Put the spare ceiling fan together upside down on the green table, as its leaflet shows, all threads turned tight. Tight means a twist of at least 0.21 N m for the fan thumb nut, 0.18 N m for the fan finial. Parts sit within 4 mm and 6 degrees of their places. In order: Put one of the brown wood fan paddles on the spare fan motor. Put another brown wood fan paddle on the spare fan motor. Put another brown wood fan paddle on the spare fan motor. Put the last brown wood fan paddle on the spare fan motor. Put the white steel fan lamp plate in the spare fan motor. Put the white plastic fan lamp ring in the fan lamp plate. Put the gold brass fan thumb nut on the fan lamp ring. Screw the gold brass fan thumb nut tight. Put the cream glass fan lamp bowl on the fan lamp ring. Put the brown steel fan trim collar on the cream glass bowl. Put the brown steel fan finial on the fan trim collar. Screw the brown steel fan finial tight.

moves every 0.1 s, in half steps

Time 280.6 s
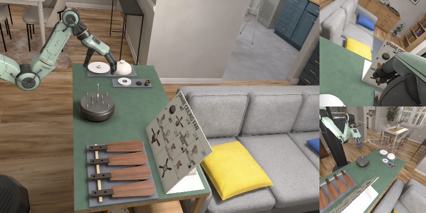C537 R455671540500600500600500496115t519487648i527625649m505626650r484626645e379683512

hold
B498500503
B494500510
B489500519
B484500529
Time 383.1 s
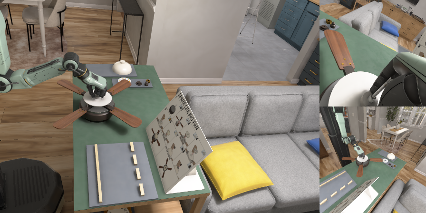C537 R452721549498599514599500517013t519536649i520582650m508554575r486552567e346699522

R500504500500502500500t500499500i500499500
R500504500500500500500i500501500
R498504500
R498502500t500499500i500501500
R498496500i500501500
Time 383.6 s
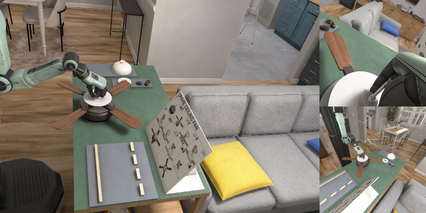C537 R452721549498599514599500517015t519534649i520584650m508554575r486552567e346699522

R500480500t500494500i500505500m500500501r500500501
R500458500t500488500i499509500m500499506r500498505
R498434500t500491500i499507500m500498509r500496508
R500422500i500502500m500498509r500497508
R500426500i500498500m500500507r500499506
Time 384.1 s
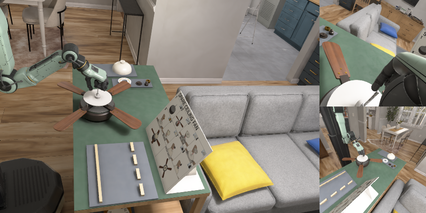C537 R452708549498599514599499516029t519524649i519592650m508551584r486548575e352699523

R500438500i500497500m500501505r500500504
R500464500r500500503
hold
R500498500i500499500
hold
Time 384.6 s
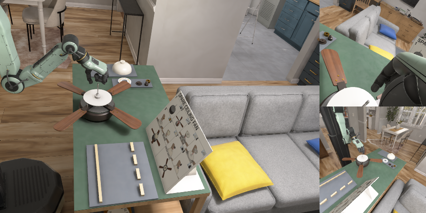C537 R452699549498599514599500516029t519523649i519589650m508552589r486548579e359698524

hold
Rt500497501i501505501m499500505
Rt500486502i501516502m499502523
Rt500475501i508528501m498526549
Rt501471498i506525498m498564552
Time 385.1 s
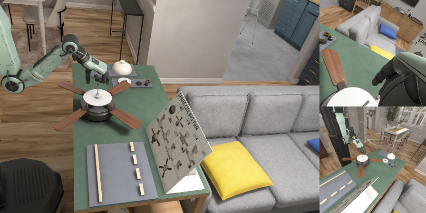C537 R452699549498599514599500517066t519504651i524613652m506565630r486548579e359698524

Rt501478497i507518497m501562533
Ri505509498m503543510
Rm502519500
hold
R501500506500498498500
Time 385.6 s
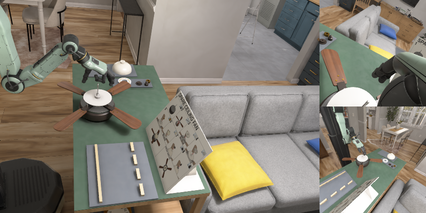C537 R452699549498599514599500517115t520487648i530624650m508625650r486548579e359698524

R508500528498496489500m500501500
R515500556496492479500
R521502578494488470500
R524502589495486466500
R527502596499484467500
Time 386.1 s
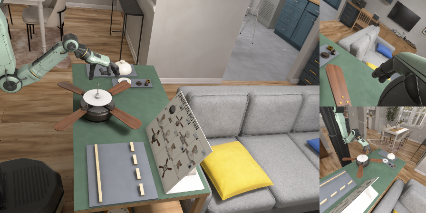C537 R457699564516598510595481525115t520487648i530624650m508625650r486548579e354698524

R531502598500484469500
R532506601500484480500
R534514601500482490500
R536522600501480496500
R535530597502480498500
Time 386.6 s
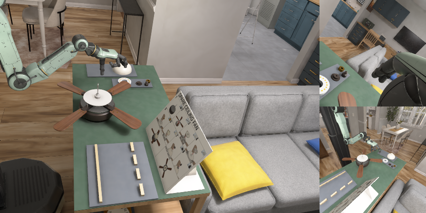C537 R466702592529595513586468541115t520487648i530624650m508625650r486548579e360698529

R534540593500482498500
R533548589500482498500
R531556586500480502500
R530562580496480507500
R529566576493482513500
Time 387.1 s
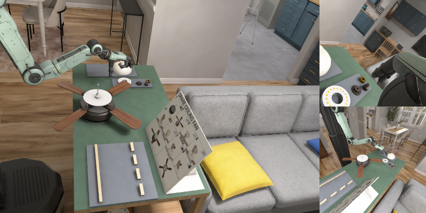C537 R476718618522596515577473558115t520487648i530624650m508625650r486548579e373694539

R528564569488484518500
R526558561486486520500
R524552554486486520500
R520548549486488518500
R517544538489490514500
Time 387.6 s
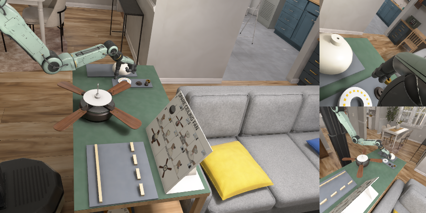C537 R481733632505600504572494569115t520487648i530624650m508625650r486548579e391684554

R511538527492494511500
R505522513495496505500
hold
hold
hold
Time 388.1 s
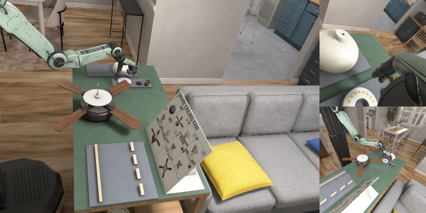C537 R482738636500600499570500572115t520487648i530624650m508625650r486548579e396679559

R501526496502502500500t500506501i500498500m500498500
R501550496t500509501i500495500m500495500
R501546496i500496500m500495500
R500526498i501500499m500495500
R498512500i501503498m500495500
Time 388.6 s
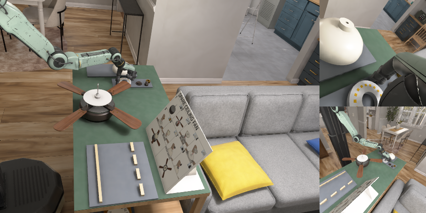C537 R482747635500600500570500571101t520496649i530614652m508619650r486548579e396679558

Ri501505498
R500500500i501505498
Ri500505497
Rt500502500i500509497m500498500
Rt500506500m500495500
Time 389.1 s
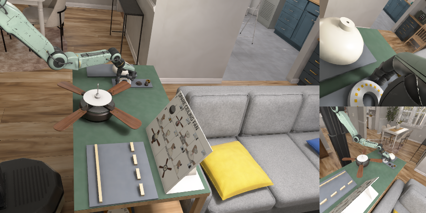C537 R482747635500600500570500571101t520498649i530620650m508615650r486548579e396680558

Rm500495500
Rt499505500i500502500m500495500
Rt499505500m500495500
Rt500505500m500495500
Rt500505500m500495500
Rt500501500i500498500m501500500
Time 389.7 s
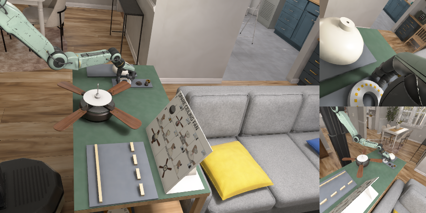C537 R482747635500600500570500571091t520506649i530624650m508608650r486548579e396680558

Rt500512500i500492502m500494500r500500499
Rt501526499i500486503m500487499r500500496
Rt502535496i499483503m500482497
Rt501532496m500480497r500500496
Rt501532495i499489500m500476496r500500497
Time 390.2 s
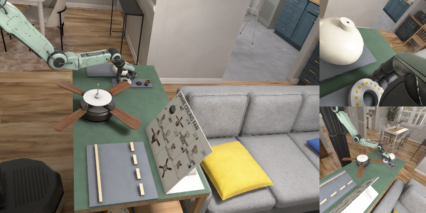C537 R482747635500600500570500571080t521512649i530611652m508610650r486549575e396680558

R500496500r500500497
R500490500t500531495r500501497
R500480500t500532495i500491501m500476497r500501497
R500474500
R500472500r500501497
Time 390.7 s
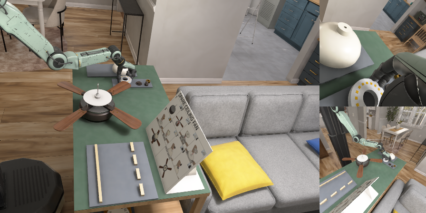C537 R482743635500600500570500571079t521511649i531611652m508609650r486550570e396680558

R500472500
R500482500
Rt499532495r500502499
hold
hold
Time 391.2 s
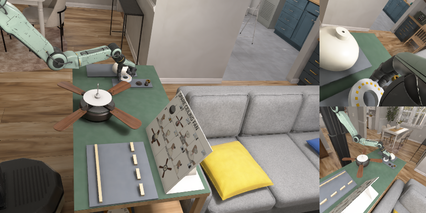C537 R482740635500600500570500571079t520512649i531611652m508609650r486552568e396680558

R493478486508500491500
R483458472514502482500
R475448462515502479500
R474442458517502477500
R473438455517502475500
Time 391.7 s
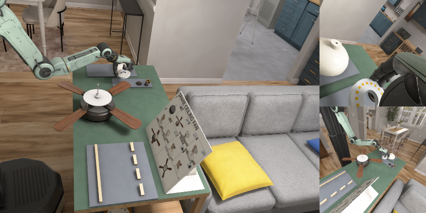C537 R477727627518597514570478568079t520512649i531611652m508609650r486552568e383690547

R469434451518504473500
R468426448518504471500
R466420446518506471500
R465416444513506476500
R465418444507508487500
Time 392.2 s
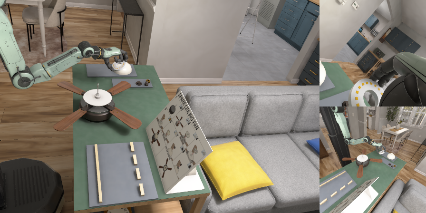C537 R469705613542587526564451560079t520512649i531610652m508609650r486552568e363697532

R465418444501508496500
R461424443498508500500
R452430437500510500500
R440444434500510500500
R433462429500512502500
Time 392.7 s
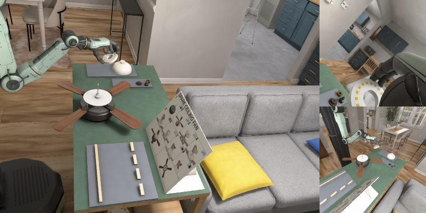C537 R458687598545586523568450554079t520512649i531610652m508609650r486552568e353698525

R434482423500512502500
R452496415497512504500
R485500405497512505500
R511504400495514513500
R527512401491514523500
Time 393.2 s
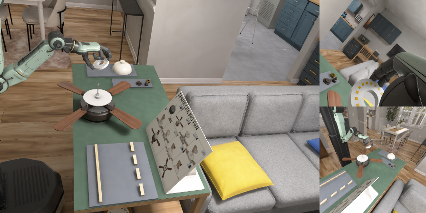C537 R449685573543589517576454546079t519512649i531610652m508609650r486552568e340698519

R527522408488514528500
R519538418487514532500
R508552430487514534500
R501562447487514534500
R500570463487514534500
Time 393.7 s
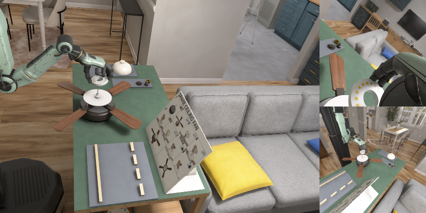C537 R452699551514599503591486538079t519512649i531610652m508609650r486552568e350699523

R501578478488512530500
R502576488492508521500
R501564494496504509500
R498546498
R496522499
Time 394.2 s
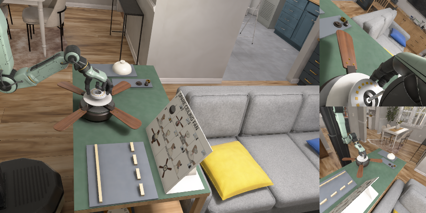C537 R451716549500600498594501534079t519512649i531610652m508609650r486552568e350699523

hold
hold
R500504500
R500506500
R500508500
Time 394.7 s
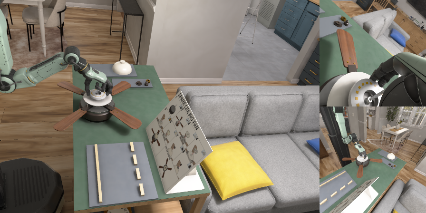C537 R451717549501600498594500534079t519512649i531610652m508609650r486552568e349699523

R500510500
R500512500
R500512500
R500512500
R500510500
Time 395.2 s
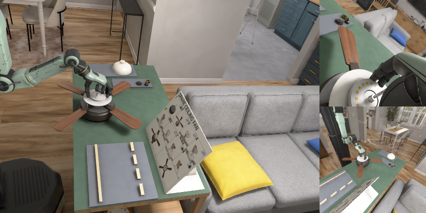C537 R451721549501600498594500534079t519512649i531610652m508609650r486552568e347699522

hold
hold
hold
R500502500500502500500t500516499i499495501m500488499
Rt500501500i500501500m500499500
Rt500499500m500501500
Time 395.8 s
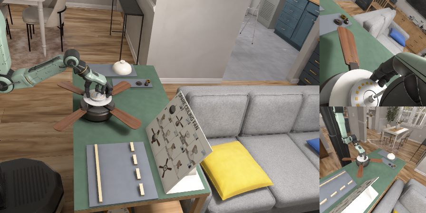C537 R451721549501600498594499533080t519511649i530611652m508610650r486552568e347699522

Ri500501500
R500498500t500499500i500501500m500501500
R500494500i500501500
R500480500t500496500i500503500m500504500r500500501
R500462500t500489500i500507499m500507500r500498505
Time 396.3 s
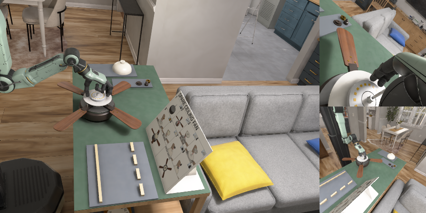C537 R451719549501600498594500533086t519508649i531614652m508613650r486552568e347699522

R500446500t500488500i500509498m500505500r500499506
R500438500i500508498m500502500r500499506
R502438500m500499500r500499506
R500448500m500498500r500498505
R500470500i500499500r500498504
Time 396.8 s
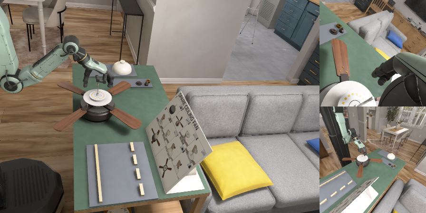C537 R451703549502600498594499533106t519496649i531625649m508616650r486549578e356698524

Rt500501500i500498501
Ri500498500
Ri500498500
R501498504500498498500m500498500
R510484519505500487500t500504500i500496500m500495500
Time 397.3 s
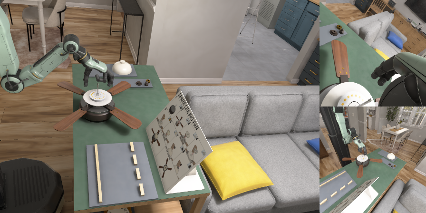C537 R452702550503600498594498534102t519497649i531621650m508615650r486548579e357698524

R522470533510502473500t500507500i500493500m500492500
R526462542513504468500t500510500i500491500m500490500
R527460546513504466500t500510500i500490500m500489500
R529460549516502464500t500510500i500490500m500490500
R532460552518502463500t500508500i500489500m500495500
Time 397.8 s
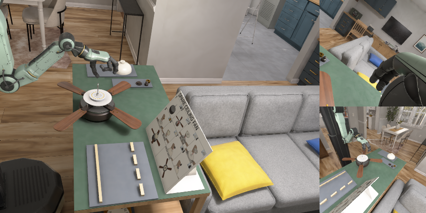C537 R461691562533594510589465528072t519512649i531605650m508599650r486548579e351699523

R535456556518504465500t500502500i500490500m500497500
R540450562519504467500t500502500i500495500
R547448569517502475500i500499500m500498500
R552450574515502487500t501512499i500496500m500493499r500500498
R557454577511504496500t500501500i500499500m501500500r500500501
